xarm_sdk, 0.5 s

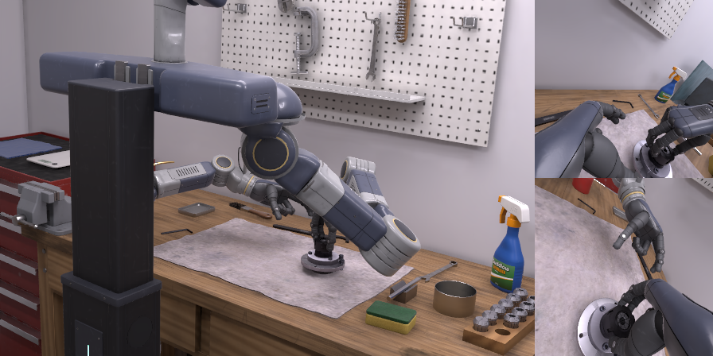R 484 -102 79, 0 -1 -100, 52 85 -1, 42, tips 15 18 124, 24 76 125, 5 76 125, -9 40 61, -21 40 54. L 524 20 118, -27 -84 -47, -95 30 0, 93, tips 15 7 124, 24 -101 125, 7 -101 125, -10 -40 66, -22 -39 59. Base. Camera -932 -956 677, 78 57 -26, 60 -80 4
right.set_servo_cartesian([484.3, -102.4, 78.9, -179.7, 0.1, 148.5])
right.set_gripper_position(373)
right.move_thumb(15.3, 18.5, 124.4)
right.move_index(24.3, 75.7, 125.4)
right.move_middle(5.3, 75.5, 125.2)
right.move_ring(-9.5, 40.0, 60.7)
right.move_little(-20.8, 40.4, 54.4)
left.set_servo_cartesian([523.9, 20.2, 117.8, 179.9, -62.1, -107.5])
left.set_gripper_position(826)
left.move_thumb(15.2, 7.1, 124.3)
left.move_index(24.0, -101.1, 125.4)
left.move_middle(6.7, -101.1, 125.1)
left.move_ring(-10.1, -40.1, 65.9)
left.move_little(-21.6, -38.7, 59.5)
base.move(0.0, 0.0, 0.0)

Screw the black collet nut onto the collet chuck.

right.set_servo_cartesian([485.1, -103.0, 79.1, -179.7, 0.4, 87.8])
right.set_gripper_position(250)
right.move_thumb(17.3, 33.1, 121.3)
right.move_index(23.1, 65.8, 124.4)
right.move_middle(6.3, 66.6, 123.2)
right.move_ring(-10.4, 41.0, 56.6)
right.move_little(-21.2, 41.7, 51.0)
left.set_servo_cartesian([523.9, 19.9, 117.7, 179.8, -62.1, -107.4])
left.move_thumb(15.3, 6.8, 124.3)
left.move_middle(6.6, -101.3, 125.1)
left.move_ring(-10.1, -40.2, 66.0)
left.move_little(-21.3, -38.6, 59.4)
base.move(0.0, -0.1, 0.0)
